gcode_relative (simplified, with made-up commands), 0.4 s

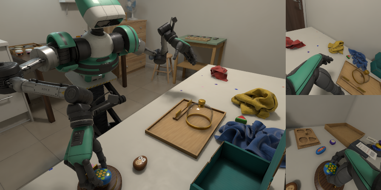R 693 -397 60, 27 19 -94, 60 -80 1, 38, tips 15 18 125, 24 70 125, 6 71 125, -10 42 56, -22 42 51. L 522 256 207, 52 -57 -64, -62 -76 18, 96, tips 15 12 123, 21 -106 124, 4 -106 125, -13 -107 122, -28 -104 102. Base. Camera 1000 -544 469, -62 63 -46, 71 70 0

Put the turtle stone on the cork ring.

T1 G91 G1 X0.1 Y0.2 Z-2.9 A0.0 B0.0 C0.0 S23.0
T1 M100 (thumb) -1.2 -7.1 1.3
T1 M100 (index) 0.7 3.2 0.7
T1 M100 (middle) 0.2 2.8 1.1
T1 M100 (ring) 0.5 1.5 -0.7
